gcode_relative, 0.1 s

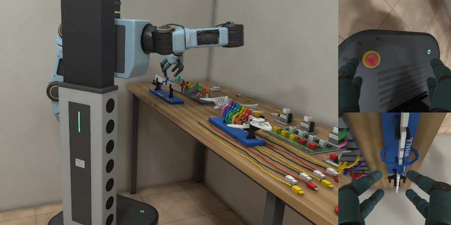R 439 -85 898, 36 44 -82, -78 63 -1, 38, tips 18 -27 131, 19 27 131, -19 27 131, -19 -27 131. L 126 108 345, 19 -50 -85, -5 -87 50, 112, tips 19 66 131, 19 -66 131, -19 -66 131, -19 66 131. Base. Camera -1116 -833 1173, 87 41 -27, 44 -90 5

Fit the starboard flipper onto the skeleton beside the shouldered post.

T1 G91 G1 X-0.5 Y-23.1 Z-0.3 A-1.3 B0.8 C3.0 S38.7
